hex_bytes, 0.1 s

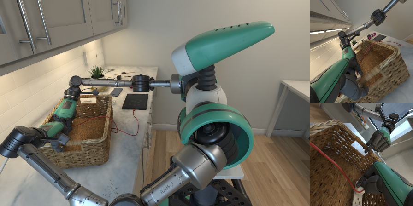R -384 477 631, -17 98 -8, -1 -9 -100, 0, tips 9 52 120, 19 37 120, 6 45 63, -10 44 56, -22 42 51. L -339 440 506, -2 94 34, 5 34 -94, 23, tips 15 -20 124, 15 -73 125, 6 -44 74, -10 -40 66, -21 -40 59. Base. Camera 1494, 0 47 88, 100 -1 0

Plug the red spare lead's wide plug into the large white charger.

800800800800800800FFF8008008008008008008008008008008008008008008007FE8037E0800800800C07800800800800800800800800800800800800800800800800800800
